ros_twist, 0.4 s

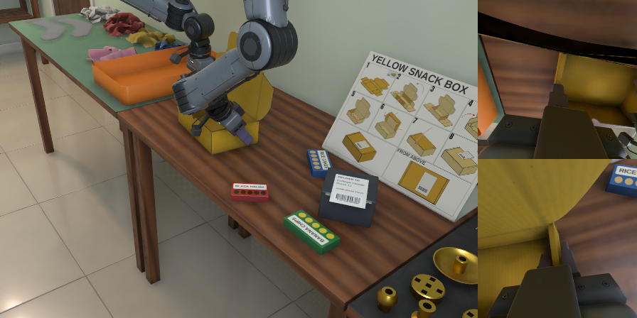R 180 -102 26, 62 -5 -78, -9 -100 -1, 19. L 168 122 82, 1 0 -100, -10 -99 0, 0. Base. Camera -537 -1030 666, 51 68 -52, 81 -58 4

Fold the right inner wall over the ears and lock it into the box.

right_twist: {linear: {x: -0.014, y: 0.002, z: 0.040}, angular: {x: -0.01, y: 0.00, z: 0.00}}
right_gripper: {position: 0.026}
left_twist: {linear: {x: 0.000, y: 0.000, z: 0.000}, angular: {x: 0.00, y: 0.00, z: 0.00}}
left_gripper: {position: 0.001}
cmd_vel: {linear: {x: 0.000, y: 0.000}, angular: {z: 0.000}}
